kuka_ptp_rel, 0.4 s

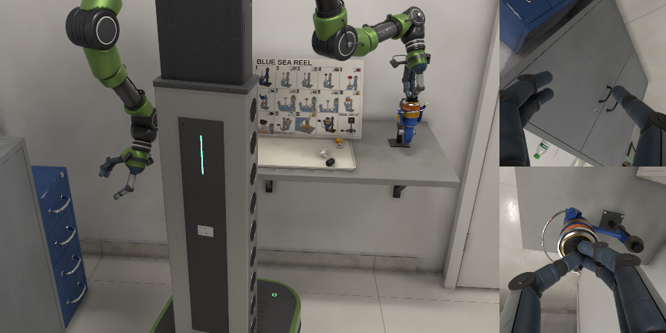R joints 37 12 86 -36 -109 -71, 405 -533 991, 9 -3 -100, 89 46 6, 0, tips 0 -10 139, 12 3 146, -12 5 148. L joints -16 -46 81 5 -67 85, -81 341 784, -23 66 -71, -54 -70 -47, 72, tips 0 45 145, 12 -44 146, -12 -44 146. Torso joints 824. Base. Camera -1352 -449 1567, 86 23 -45, 26 -97 0

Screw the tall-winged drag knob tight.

R: PTP_REL {A1 -0.26, A2 0.24, A3 -0.16, A4 -0.30, A5 0.10, A6 -0.43}
L: GRIP(72.8)
